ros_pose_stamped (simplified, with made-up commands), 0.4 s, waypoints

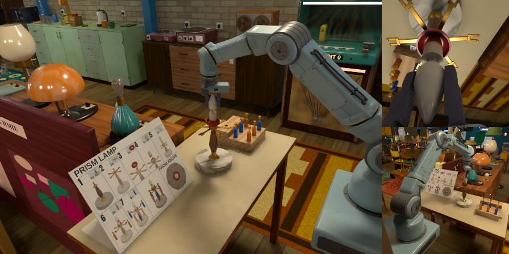R 678 -54 295, 5 3 -100, 83 55 5, 33. Camera 114 850 760, 52 -71 -47, -82 -56 -6
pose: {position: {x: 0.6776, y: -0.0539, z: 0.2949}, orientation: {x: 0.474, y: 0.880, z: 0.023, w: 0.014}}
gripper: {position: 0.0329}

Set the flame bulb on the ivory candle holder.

pose: {position: {x: 0.6801, y: -0.0675, z: 0.2927}, orientation: {x: 0.796, y: 0.605, z: 0.012, w: 0.024}}
gripper: {position: 0.0314}
